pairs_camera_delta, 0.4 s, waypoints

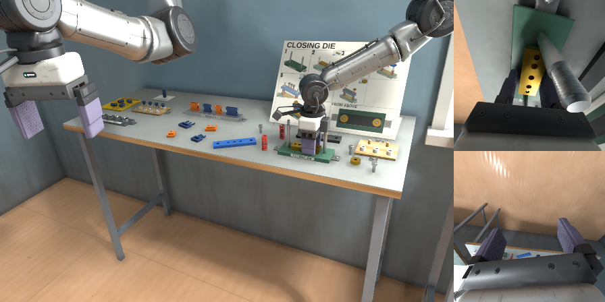R -249 -37 512, 8 88 47, -98 0 18, 94. L 249 -15 1002, 8 88 47, 48 -44 75, 43. Base. Camera 1304, -8 -88 -47

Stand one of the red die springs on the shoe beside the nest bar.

L: position x=-6 y=-43 z=-19 | base forward=+0 left=+0 turn_left=+0.0
